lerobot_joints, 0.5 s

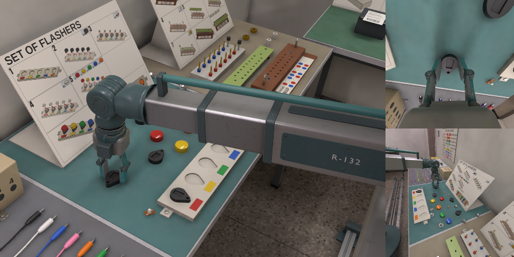R joints -8 83 109 96 0 -83 83, 704 90 22, 0 0 -100, -97 -26 0, 37. Torso joints 623. Camera 213 649 771, 35 -69 -63, -86 -50 6
{"j1.pos": -7.9, "j2.pos": 82.9, "j3.pos": 108.6, "j4.pos": 95.7, "j5.pos": 0.0, "j6.pos": -82.7, "j7.pos": 82.7, "grip.pos": 39, "t1.pos": 623.4}

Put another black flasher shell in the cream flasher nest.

{"j1.pos": -7.2, "j2.pos": 85.4, "j3.pos": 97.7, "j4.pos": 85.0, "j5.pos": 0.0, "j6.pos": -85.2, "j7.pos": 73.4, "grip.pos": 28, "t1.pos": 623.3}
